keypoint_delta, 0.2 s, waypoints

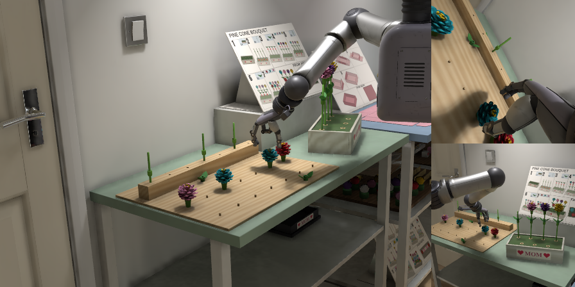R 133 462 1605, 5 99 11, -87 -1 49, 62, tips 12 2 105, 20 76 106, 5 76 106, -8 34 55. Base. Camera 1311, -1 27 96, 100 5 0

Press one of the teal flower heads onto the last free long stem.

R506521506504501499496501503t500500500i500500500m500500500r500500500 B500500500
